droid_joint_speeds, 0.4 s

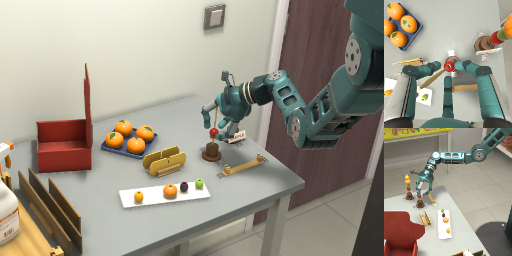R joints 14 31 57 61 -66 85, 655 -8 101, 39 19 -90, -42 -83 -36, 32, tips 0 -25 153, 22 12 153, -20 12 152. Torso joints 726. Camera -673 700 1047, 76 -36 -54, -39 -92 7

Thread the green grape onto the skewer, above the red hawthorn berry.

[0.00, -0.01, 0.66, -0.19, -0.35, 0.58, 0.77, 0.000, 0.000, 0.000, 0.000, 0.000, 0.000, 0.000, 0.000, 0.000, 0.000]
